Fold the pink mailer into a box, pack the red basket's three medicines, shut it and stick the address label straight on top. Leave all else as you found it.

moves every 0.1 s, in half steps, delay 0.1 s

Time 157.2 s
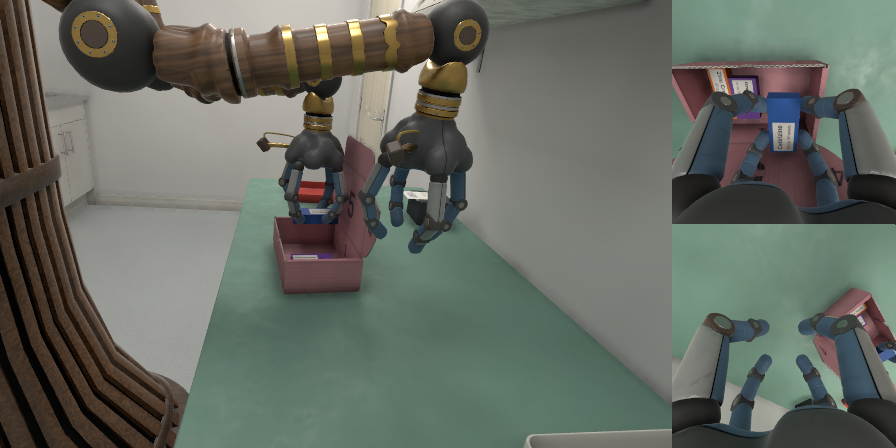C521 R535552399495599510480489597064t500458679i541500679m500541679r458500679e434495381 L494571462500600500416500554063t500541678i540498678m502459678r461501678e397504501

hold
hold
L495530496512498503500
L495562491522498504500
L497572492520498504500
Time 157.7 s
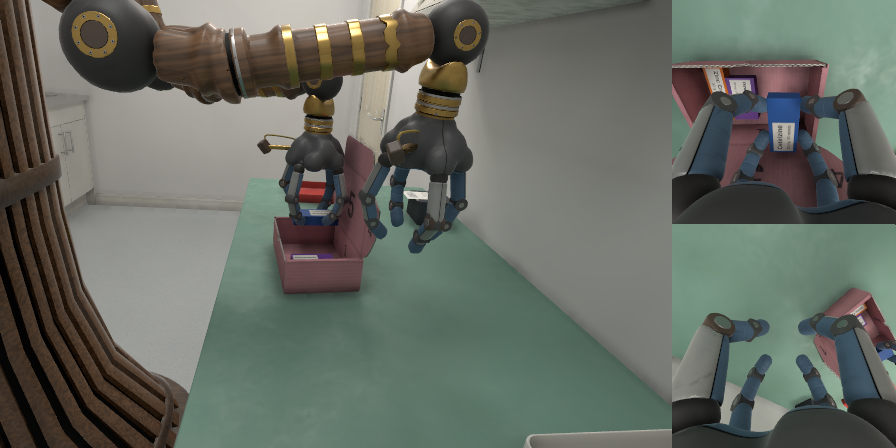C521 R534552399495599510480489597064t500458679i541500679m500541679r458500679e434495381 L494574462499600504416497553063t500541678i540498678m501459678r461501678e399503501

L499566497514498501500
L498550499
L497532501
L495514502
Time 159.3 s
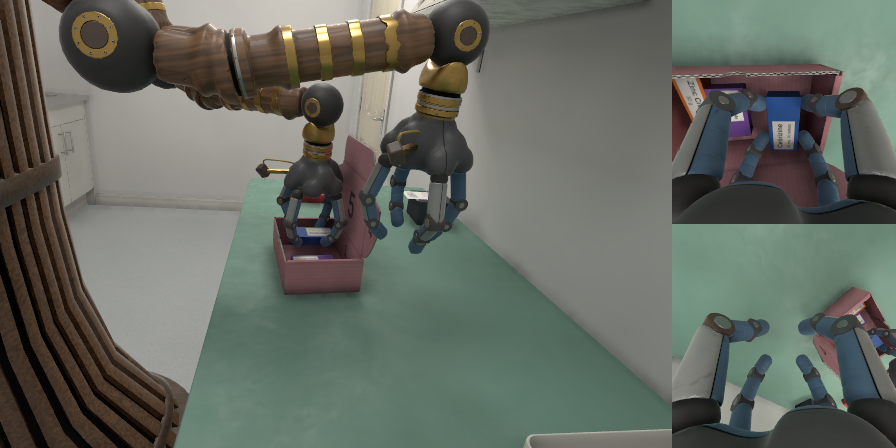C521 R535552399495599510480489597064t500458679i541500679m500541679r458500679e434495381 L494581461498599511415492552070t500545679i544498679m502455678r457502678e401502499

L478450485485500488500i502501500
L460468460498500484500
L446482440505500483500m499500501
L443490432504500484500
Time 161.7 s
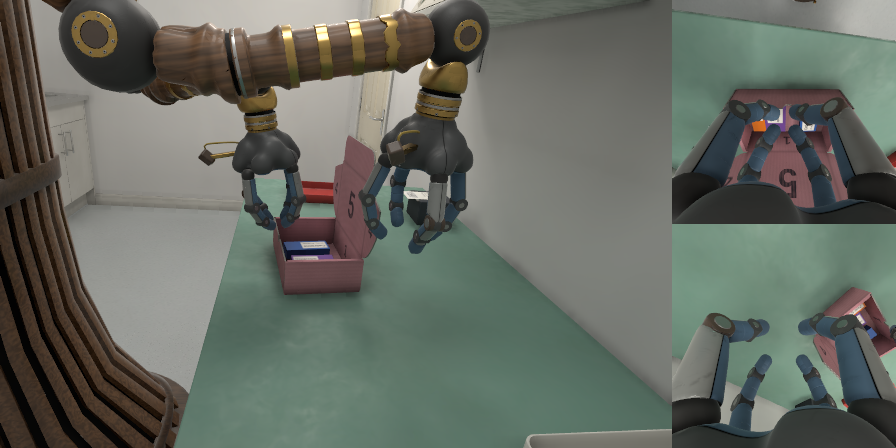C521 R535552399495599510480489597064t500458679i541500679m500541679r458500679e434495381 L478569442519598504416514553021t500522677i519500676m500481676r479500676e381507501

L501522503501500498500
L503538503
L503548503
L503548503
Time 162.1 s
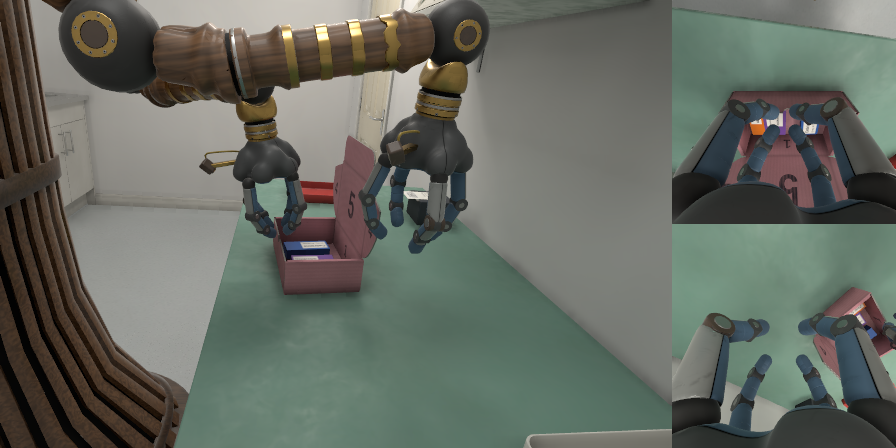C521 R535552399495599510480489597064t500458679i541500679m500541679r458500679e434495381 L479574442520598505416514553029t500525678i524500678m500476678r476500678e381507501

L501540503
L499524502
hold
hold
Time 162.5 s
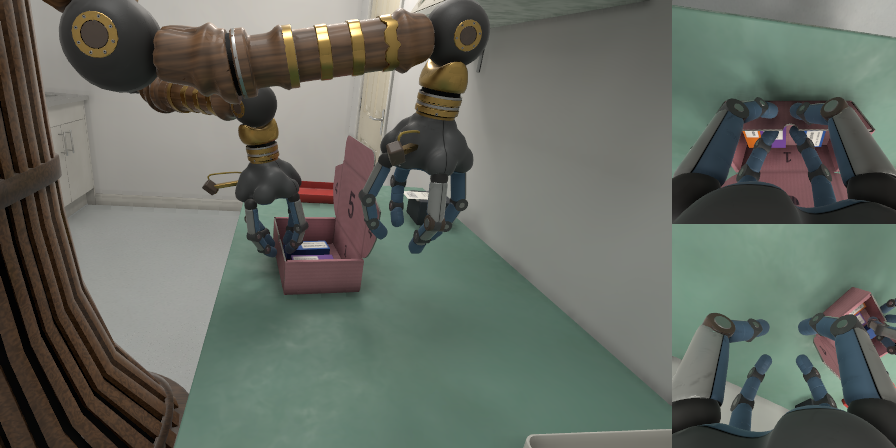C521 R535552399495599510480489597064t500458679i541500679m500541679r458500679e434495381 L480583442520598505416514553032t500526679i526500679m500475679r474500679e382507501

hold
hold
Lt500496500i496500500m500504500r504500500
Li495500500m500505500
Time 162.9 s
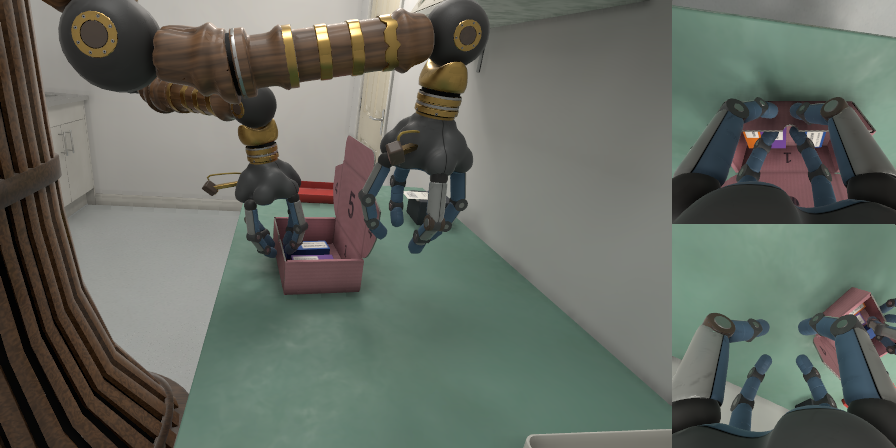C521 R535552399495599510480489597064t500458679i541500679m500541679r458500679e434495381 L480583442520598505416515553032t500526679i526500679m500474679r474500679e382507501

Lt500495500i495500500r505500500
Lt500495500i495500500m500505500r505500500
Lt500496500i495500500m500505500r505500500
Lt500495500i495500500m500505500r505500500
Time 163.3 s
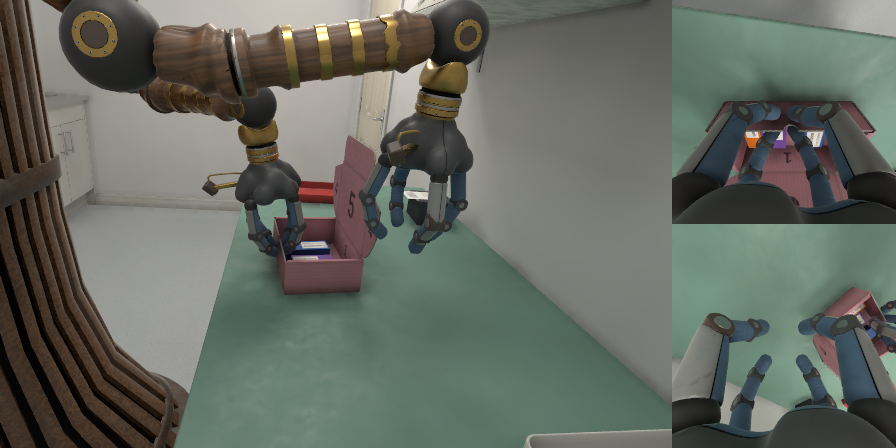C521 R535552399495599510480489597064t500458679i541500679m500541679r458500679e434495381 L480583442520598505416515553020t500519679i520500679m500480679r480500679e382507501

Lt500495500i494500500m500506500r505500500
Lt500495500i494500500m500506500r505500500
Lt500500499i494500500m500506500r505500500
Lt500501499i498500499m500504499r506500499
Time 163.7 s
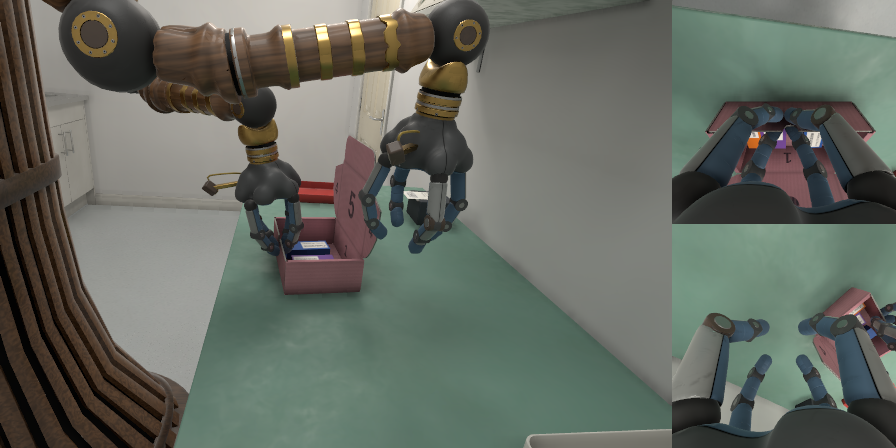C521 R535552399495599510480489597064t500458679i541500679m500541679r458500679e434495381 L480583442520598505416514553009t500515679i515500680m500486680r485500679e382507501

Lt500495498i492500496m501507496r507500496
Lt500489496i485500491m501514491r514500491
Lt500489495i483499490m500515490r514500490
hold
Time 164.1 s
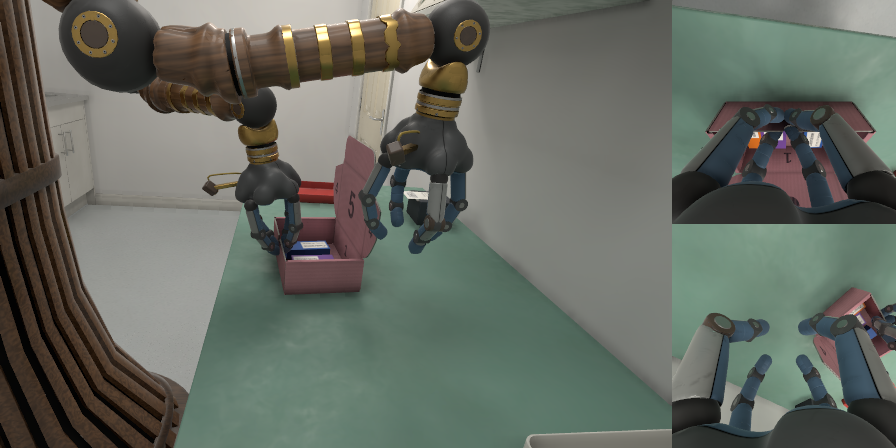C521 R535552399495599510480489597064t500458679i541500679m500541679r458500679e434495381 L480583442520598505416514553005t500513678i513501679m499488679r487500679e382507501

L499494502499500502500i486499491
L503486503498500506500
L507478503496500509500
L513470505497500514500
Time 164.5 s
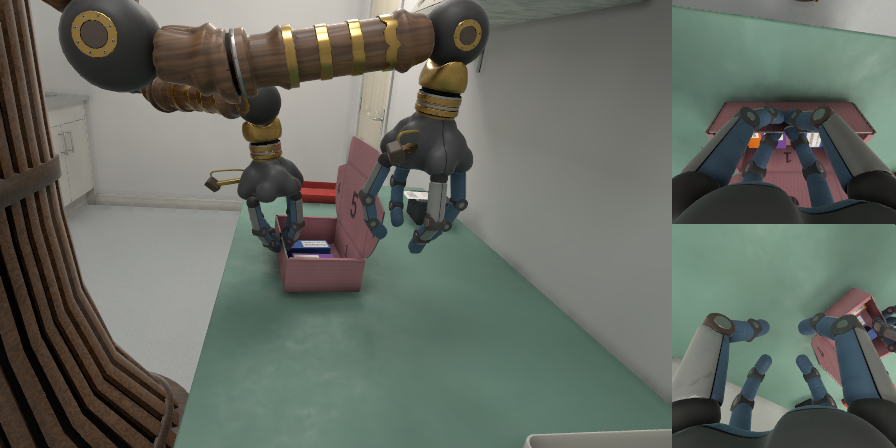C521 R535552399495599510480489597064t500458679i541500679m500541679r458500679e434495381 L480582442518598504416513553004t500512678i512501678m499488678r487499678e383507501

L519462507496500516500t500491495i486498492m501516491r515501492
L519462506496500516500t500490494i484498490m501518489r517501490
L521466506497500514500t500489493i482499488m502519488r518502489
L520468508497500514500t500488493i481499488m503520487r519502488
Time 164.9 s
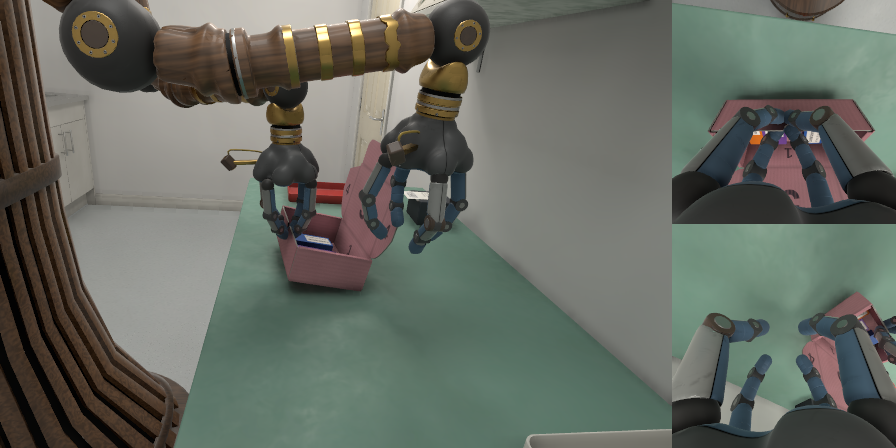C521 R535552399495599510480489597064t500458679i541500679m500541679r458500679e434495381 L484574443505600501415504553004t500511677i511501678m498488678r487499678e391505499

L520470508496500516500m503519488r519501488
L521472506498500516500m502520487
L525472508499500514500e550482481
L529472509497500514500
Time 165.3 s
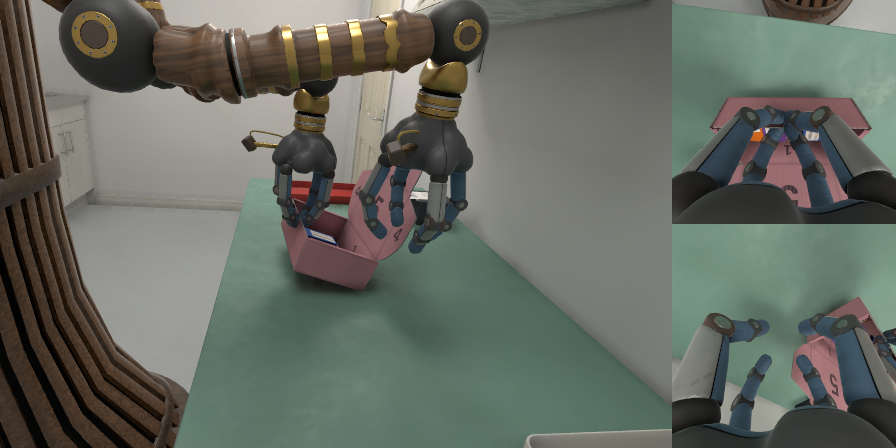C521 R535552399495599510480489597064t500458679i541500679m500541679r458500679e434495381 L489568444493600499415495553003t500511677i511501678m498488678r488499678e401502497

L529474507497500514500
L532474511497500514500
L529476509497500514500
L520482508496500511500
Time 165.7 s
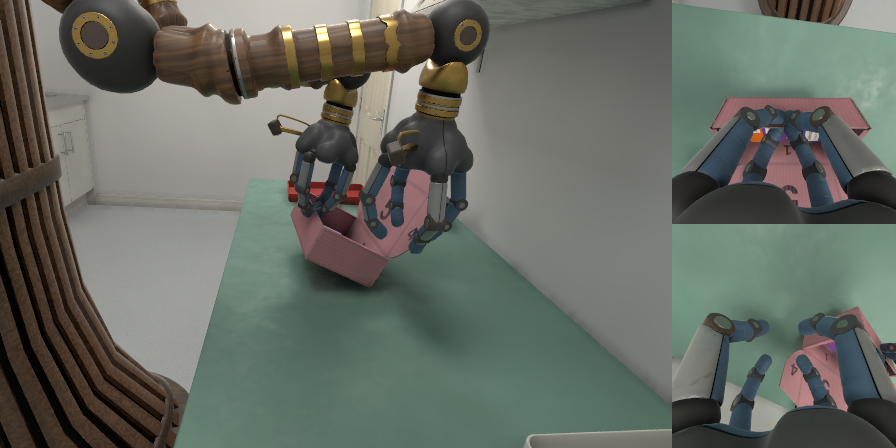C521 R535552399495599510480489597064t500458679i541500679m500541679r458500679e434495381 L496563446482598496416486553003t500511677i511501678m498488678r488499678e413497494

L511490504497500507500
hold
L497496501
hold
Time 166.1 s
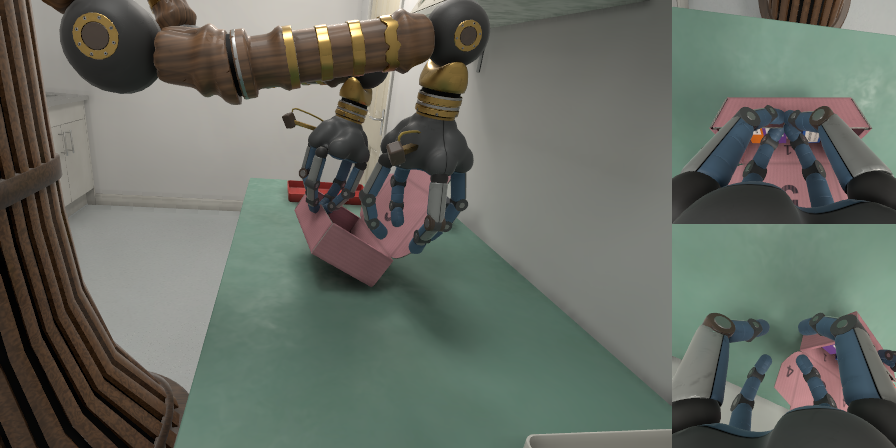C521 R535552399495599510480489597064t500458679i541500679m500541679r458500679e434495381 L498561446476597494417483553003t500511677i511501678m498488678r488499678e419494493

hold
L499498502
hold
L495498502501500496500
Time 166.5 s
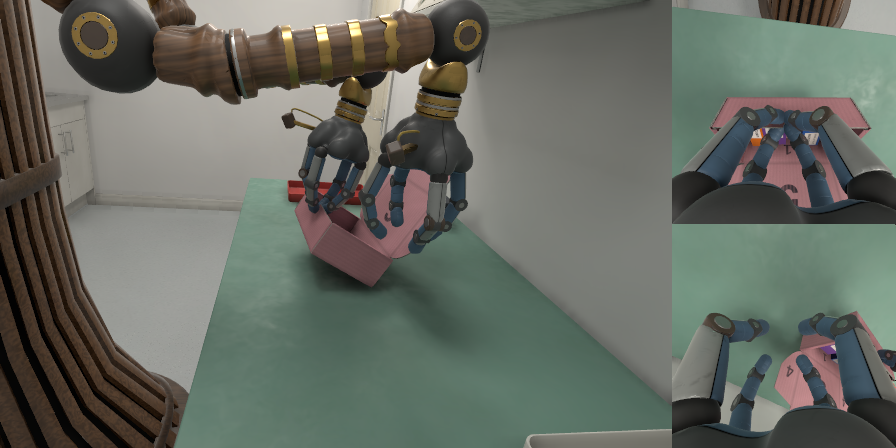C521 R535552399495599510480489597064t500458679i541500679m500541679r458500679e434495381 L498561446477597495417483553003t500511677i511501678m498488678r488499678e419494493

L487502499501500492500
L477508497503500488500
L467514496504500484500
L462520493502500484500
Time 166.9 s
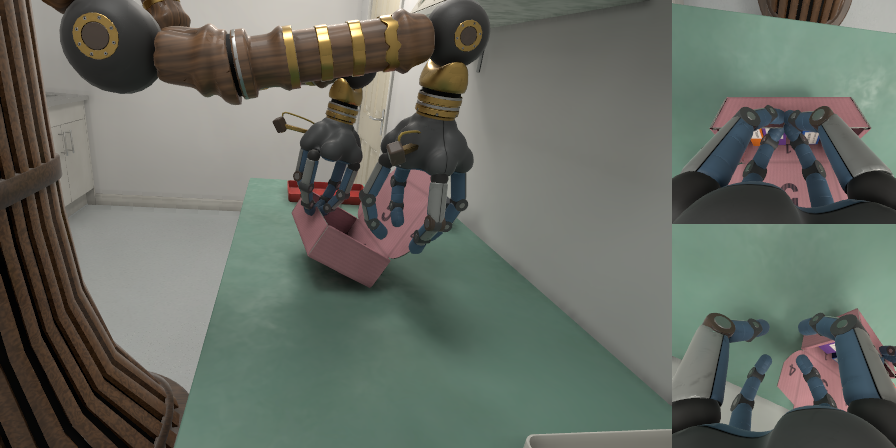C521 R535552399495599510480489597064t500458679i541500679m500541679r458500679e434495381 L496563446483598496416487553003t500511677i511501678m498488678r488499678e415496494

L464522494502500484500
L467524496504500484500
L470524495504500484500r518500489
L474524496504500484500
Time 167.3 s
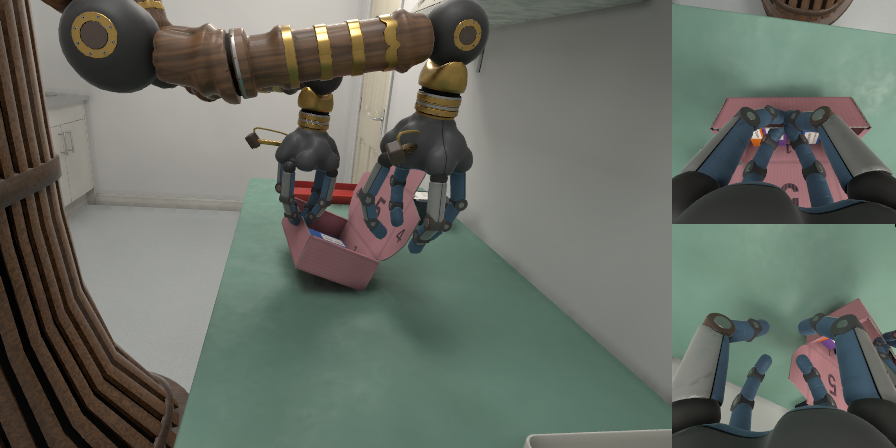C521 R534552399495599510480489597064t500458679i541500679m500541679r458500679e434495381 L489569444494600499415496553003t500511677i511501678m498488678r488499678e402502496

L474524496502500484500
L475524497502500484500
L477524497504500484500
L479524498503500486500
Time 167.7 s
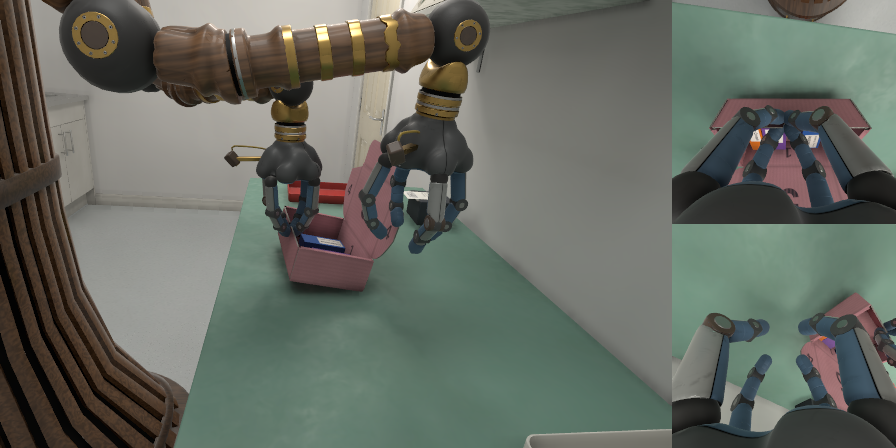C521 R535552399495599510480489597064t500458679i541500679m500541679r458500679e434495381 L484574443506600501415504553003t500511677i511501678m498488678r488499678e392505498

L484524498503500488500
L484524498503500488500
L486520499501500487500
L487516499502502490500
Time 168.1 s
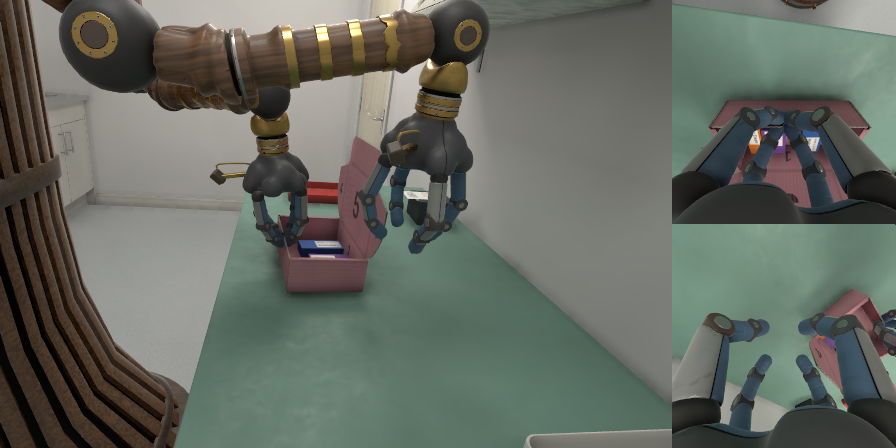C521 R535552399495599510480489597064t500458679i541500679m500541679r458500679e434495381 L481580442515599504416511553003t500511677i511501677m498488678r488499678e386506499

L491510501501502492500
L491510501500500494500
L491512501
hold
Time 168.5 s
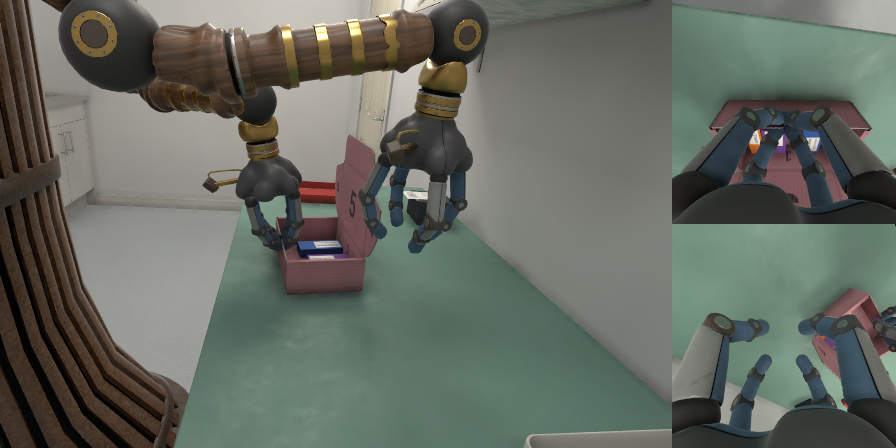C521 R534552399495599510480489597064t500458679i541500679m500541679r458500679e434495381 L480581442521598505417515553003t500510677i510501677m498488678r488498678e381507501

hold
L497510503t500494496i489500493m501512493r511501494
L499510504t500499499i498500499m500502499r502500499
L499508504t500501500i501500500m500499500r499500500
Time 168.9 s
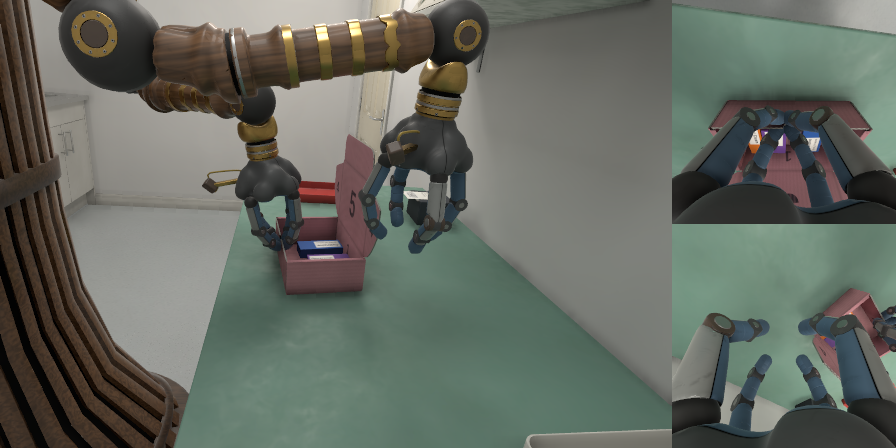C521 R535552399495599510480489597064t500458679i541500679m500541679r458500679e435495381 L480582442521598505417516553003t500511677i510501677m498488678r487498678e381507501

Lt500502500i502500500
L499504504t500504500i504500500m501497499r498501499
L499498504500502500500t500510501i509500501m501492500r491502500
L497490503t500516502i515500501m502486500r483502500
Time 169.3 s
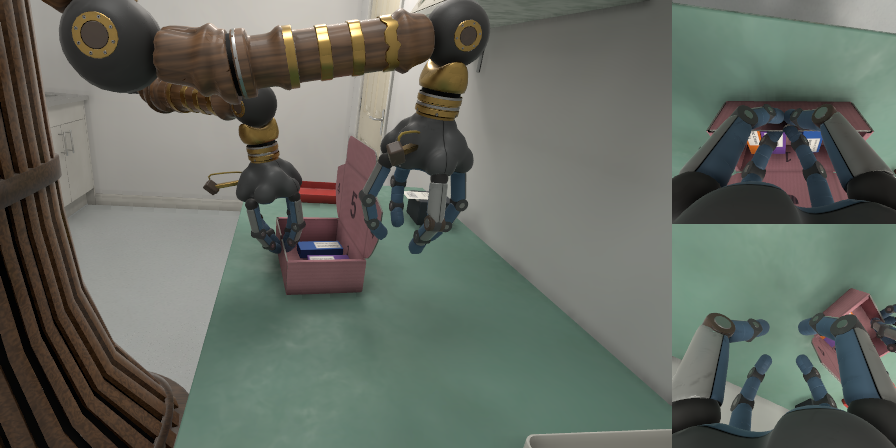C521 R535552399495599510480489597064t500458679i541500679m500541679r458500679e434495381 L480583442521598505417515553010t500514677i514500677m498485678r485498678e381507501

L497480503t500520501i519500501m501482500r479502500
L496468500t500519501i520500501m501480501r480501501
L497456503499500502500t500514500i516500501m501484501r486500501
L499450519493500506500
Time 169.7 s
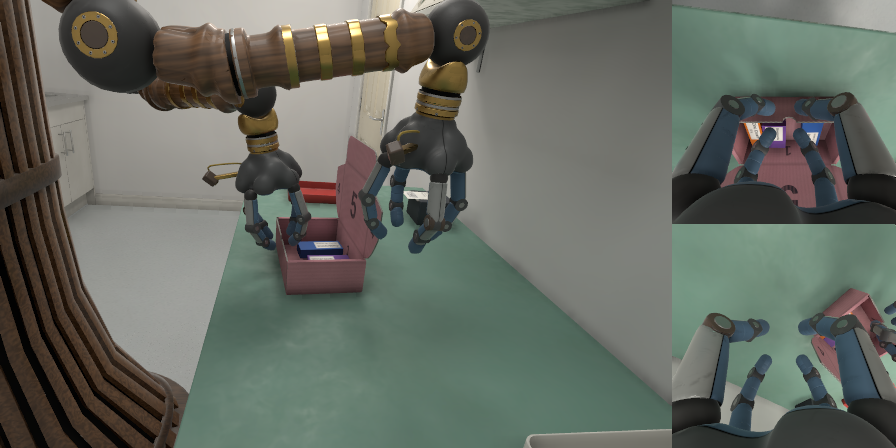C521 R535552399495599510480489597064t500458679i541500679m500541679r458500679e434495381 L480577442521598504417515554052t500537679i534500679m500465679r463500678e381507501

L502450539487502510500
L504462566482502512500
L508476587476502512500
L517490599473502509500
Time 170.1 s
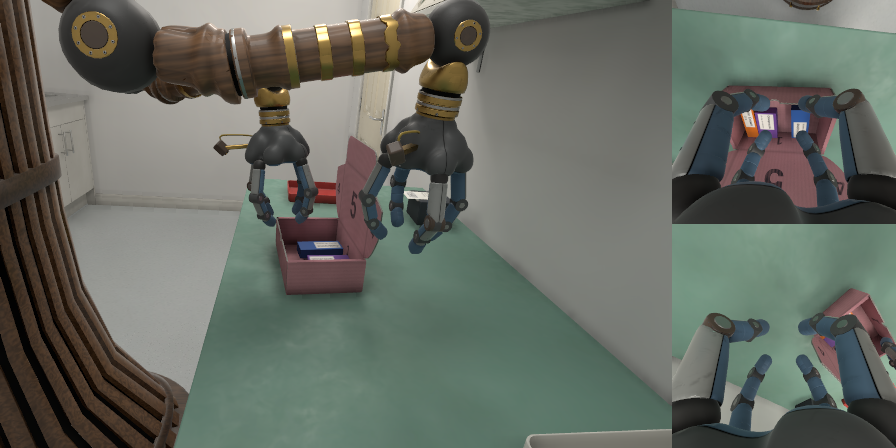C521 R535552399495599510480489597064t500458679i541500679m500541679r458500679e434495381 L481568453514599493417515553064t500542679i541500679m500458679r458500679e378507503

L523498604474502507500
L522500597472500506500
L518502585470500505500
L505508564468502500500
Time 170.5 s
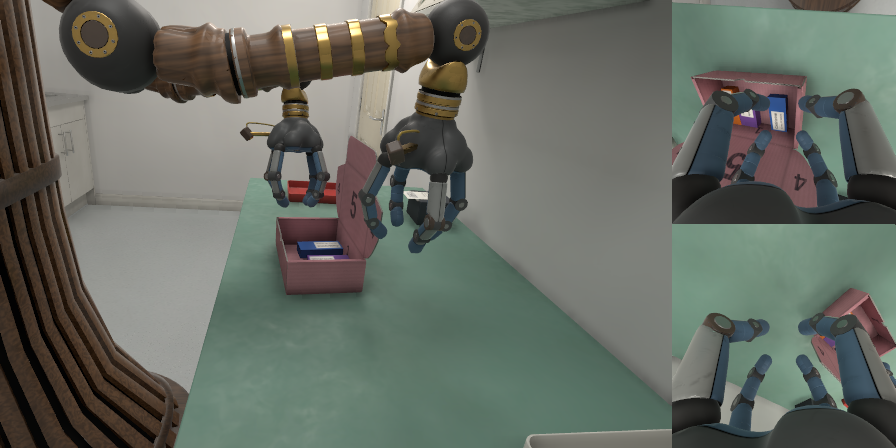C521 R535552399495599510480489597064t500458679i541500679m500541679r458500679e434495381 L485567473508595471416522550064t500542679i541500679m500458679r458500679e376508507

L493514545466500493500
L485522533467498491500
L483528526464500492500
L483534517464500492500
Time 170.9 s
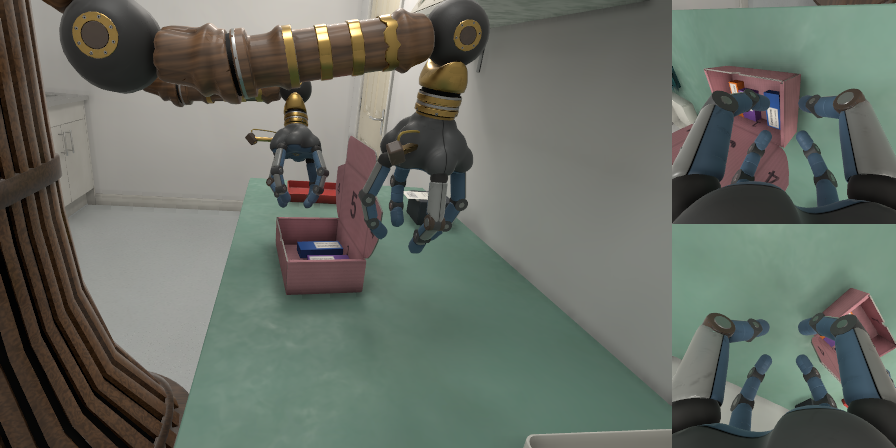C521 R534552399495599510480489597064t500458679i541500679m500541679r458500679e434495381 L484571482512584447418538543064t500542679i541500679m500458679r458500679e372508510

L481534510469498492500
L488522504481498494500
hold
hold
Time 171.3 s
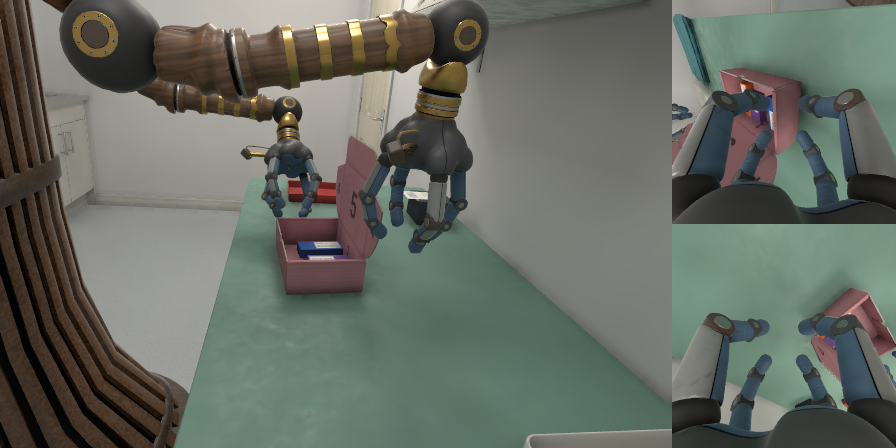C521 R535552399495599510480489597064t500458679i541500679m500541679r458500679e434495381 L482576483516572432420549533064t500542679i541500679m500458679r458500679e370508510

hold
hold
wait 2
L496498499
hold
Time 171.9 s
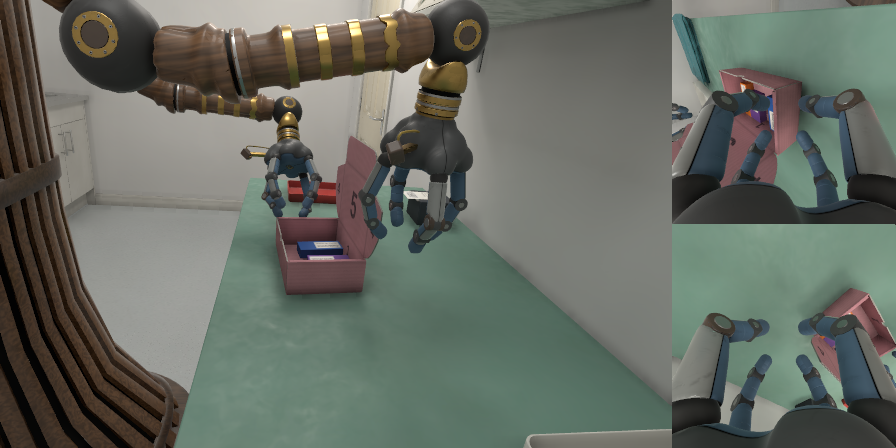C521 R535552399495599510480489597064t500458679i541500679m500541679r458500679e434495381 L482576483516572432420549534064t500542679i541500679m500458679r458500679e370508510

hold
hold
R499496502501498498500 L502512494
R499494502499496497500 L504524489
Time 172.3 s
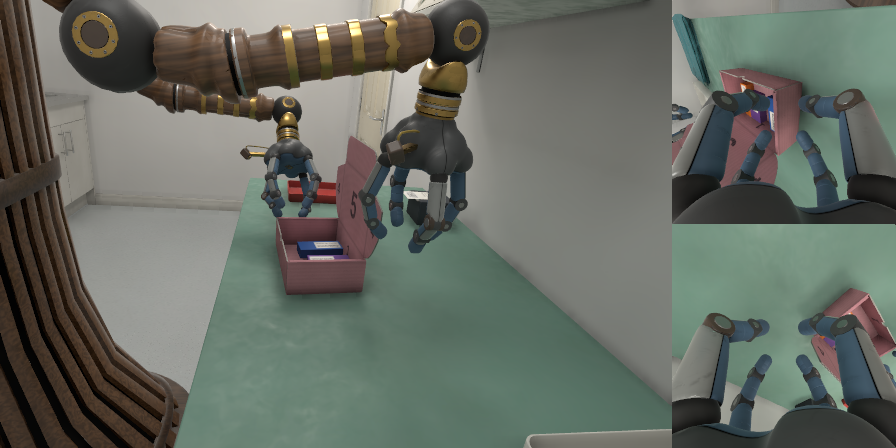C521 R535552399496599510480489597064t500458679i541500679m500541679r458500679e434495381 L482576483516572432420549534064t500542679i541500679m500458679r458500679e369508510

R499496502499498497500 L501526492
L499520497
L496516499
L497516497
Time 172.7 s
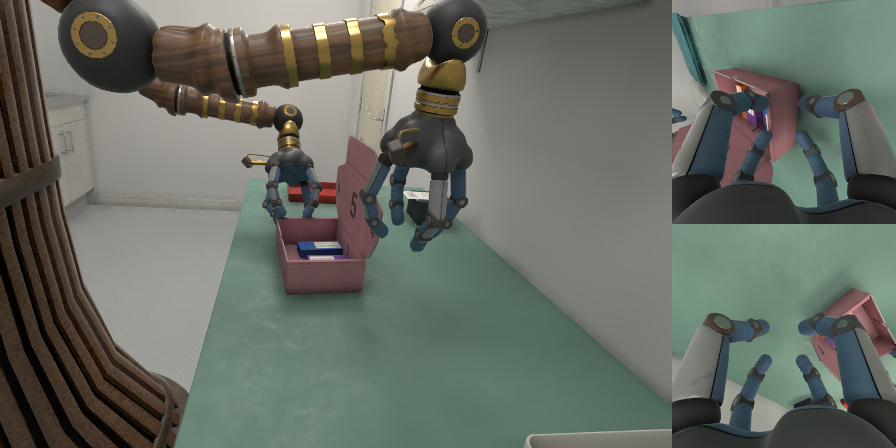C521 R535551399497599510478490597064t500458679i541500679m500541679r458500679e434495381 L483581482516572432420550533064t500542679i543499679m502458679r458500679e371508510

L497518492m498501499
L498518488m497502499
L498518488m496502499
Li496504499m496503500
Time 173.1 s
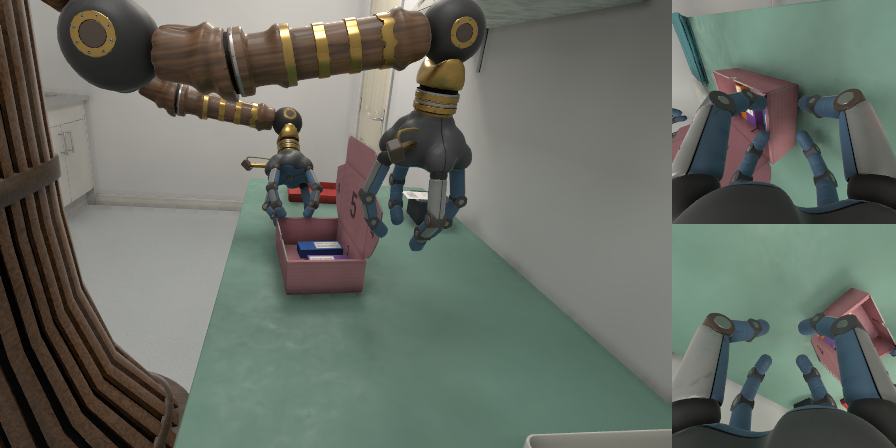C521 R535551399497599510478490597064t500458679i541500679m500541679r458500679e434495381 L483583481516571431420550533066t500542679i544497679m503456679r458500679e372508511

Lm495503500
Li495505499m495503500
Lm494504500
R498498499 Li495505499
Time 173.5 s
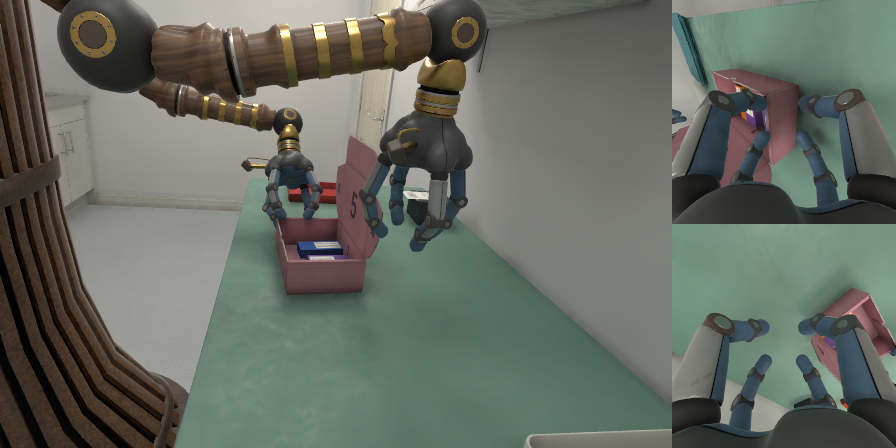C521 R535551399497599510478490597064t500458679i541500679m500541679r458500679e434495381 L483583480516571431420550533065t500542679i543498679m502457678r458500679e372508510

R498498499 Li495506500
Lm494504500
Lm493504500
Li494506499
Lm493504500
hold
R492498525494500498500 Li494506499
R483498569484498496500 Li494507499m493504500
R478498599482500497500
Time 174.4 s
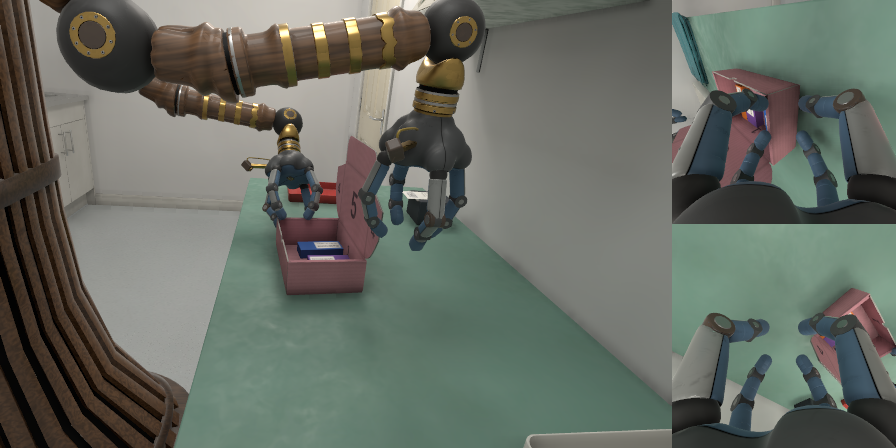C521 R534551401497600508479491597064t500458679i541500679m500541679r458500679e433495382 L483582480516571431420550533064t500542679i543499679m501458679r458500679e372508510

R476496603488504497500 Lm493504500
R480498589496512499500
R488500568500524500500 Li494507499m492504499
R496500543502538501500
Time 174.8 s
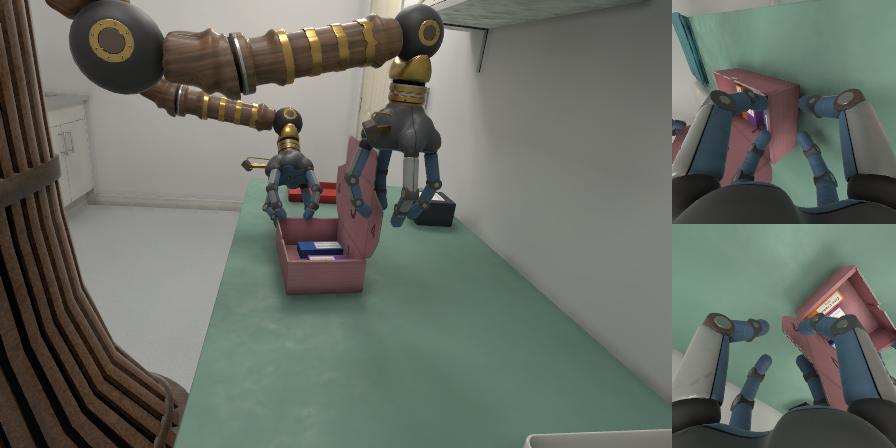C521 R530551422499600499483501598064t500458679i541500679m500541679r458500679e432496389 L483582480516571431420551533064t500542679i543499679m501458679r458500679e372508510

R503498520502550501500
R502498501500556500500 Li494507499
R498498488500556500500
R494498483501556498500 Li494507499
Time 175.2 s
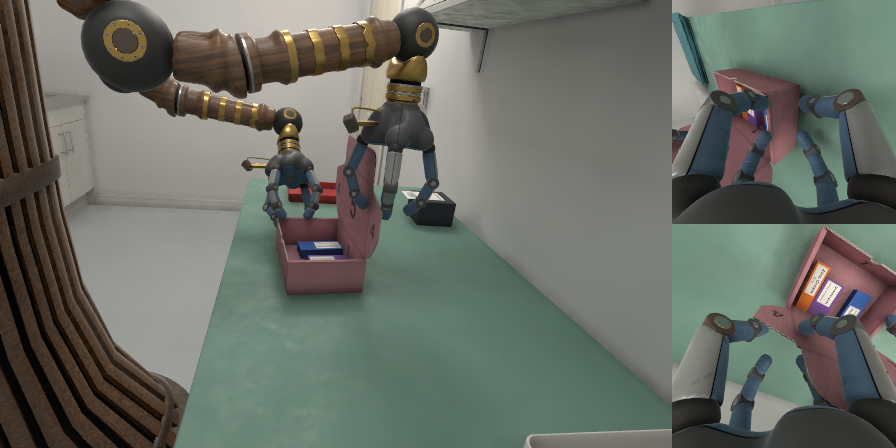C521 R530551427499600499519501598064t500458679i542500679m500541679r458500679e433496393 L483582480516571431420551533064t500542679i542500679m500458679r458500679e372508510

R488500480501558498500
R485500483500558500500 Li494507499m492504499
R485498488498558499500i497502499
R483500493498556499500i496503499
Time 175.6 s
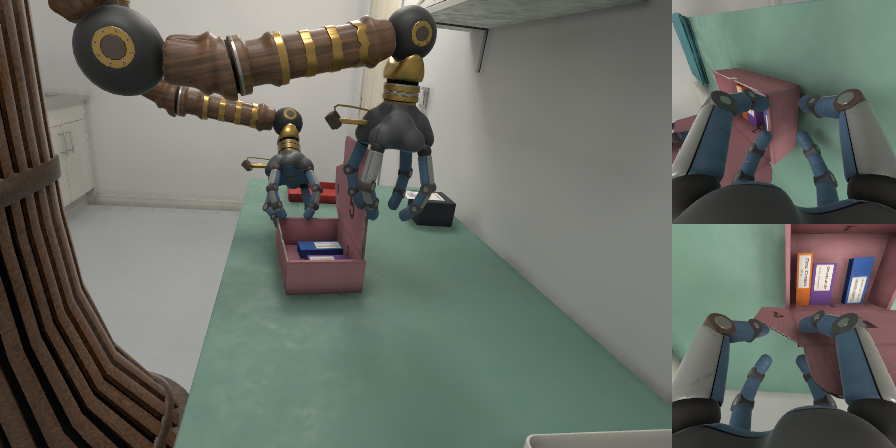C521 R528551424499600500559500581063t500459679i544498679m500541679r458500679e430497393 L483582480516570431420551533064t500542679i541500679m500458679r458500679e372508510

R480500501499552502500i496504499
R478498517
R474500539500484500500t500497501i498505500
R470500553500452500500
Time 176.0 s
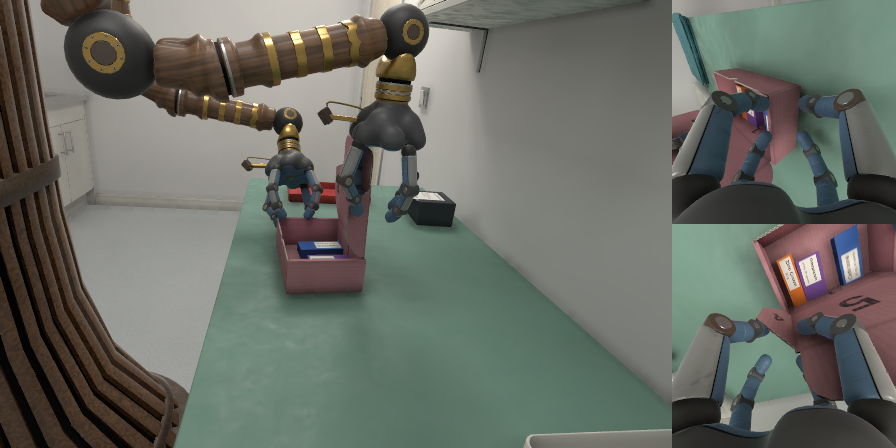C521 R524551424499600500583501556063t500459679i541499678m500541679r458500679e426499395 L483582480516571431420551533064t500542679i541500679m499458679r458500679e372508510

R469500561500436500500i501500500 Lm493504499
R475500563500436500500i502498500 Li496507500
R483500560502444501500t500502499
R490500552502450501500 Lm494504499
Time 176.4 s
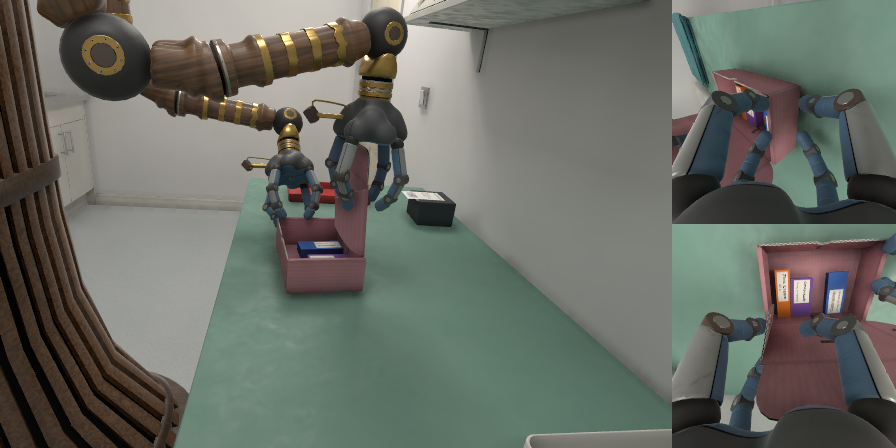C521 R518551435499600499557501582066t500456680i540502678m500541679r458500679e424500397 L483582480516570431420551533064t500542679i541500679m499458679r458500679e372508510

R496500543502454501500t500504498
R501500535502458501500t500504499
R504498527503460499500t500505499 Li497507500
R503498519503468499500t500503499i499500500m502499500r501500500
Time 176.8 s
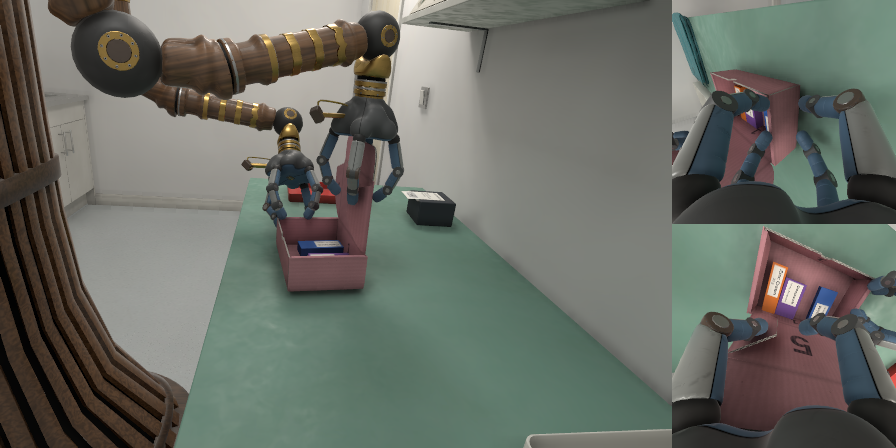C521 R517551446499600499518501598066t500456679i542500679m498541679r458500679e427498398 L483582481516570431420551533063t500542679i541500679m499459678r458500679e372508510

R501500509500482500500t500505498i495500498m502494498r506500498 Lm495502500
R499500502500492500500t500507498i490500497m502490497r510500497 Lm495502501
Rt500506498i492500498m502493498r507500498 Lm496501501
Ri497500499m503497499r503500499 Li497506499
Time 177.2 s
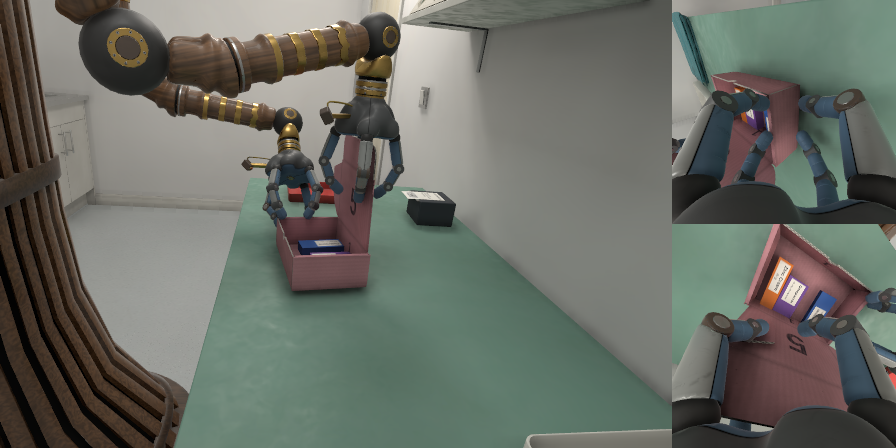C521 R518551449499600499501501600060t500458678i538500677m497537678r463500677e429497399 L483582481516570431420551533062t500542679i541500679m499460678r458500679e372508510

Rt500504499i502500501m503499500r498500501
Rt500503499i504500501m503501500r496500501 Lm496500501
Rt500502499m503501500r496500501
Rt500501500i503500501m503501500r496500501
